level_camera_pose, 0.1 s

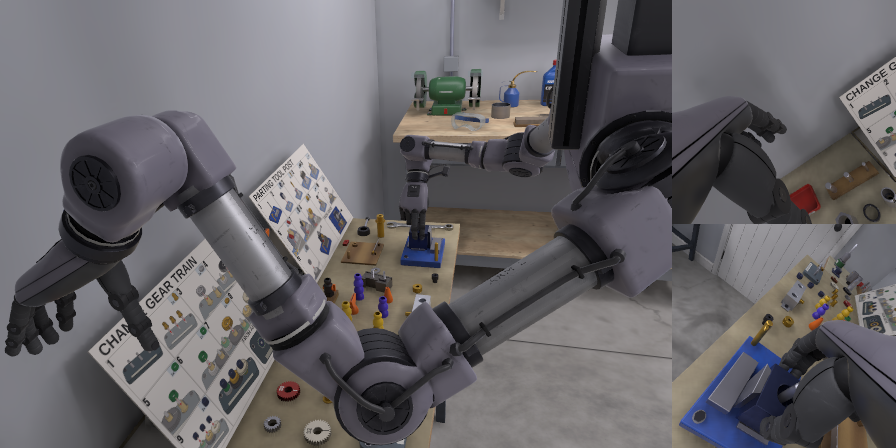R 188 689 1283, 1 100 0, -26 0 -96, 46, tips 15 16 125, 23 77 126, 5 77 126, -12 43 56, -28 40 51. L -277 323 422, 0 100 0, 96 0 -28, 96, tips 15 12 123, 26 -105 124, 5 -106 125, -16 -106 122, -40 -102 103. Base. Camera 759, -4 45 89, 100 8 0
R547672571501600500474500404046t500500500i500500500m500500500r500500500l500500500 L431581355500600500596500472096t500500500i500500500m500500500r500500500l500500500 B500500500

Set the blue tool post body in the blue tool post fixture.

R547672571500600500474500404031t501521496i500489498m500489497l500499501 L431581356
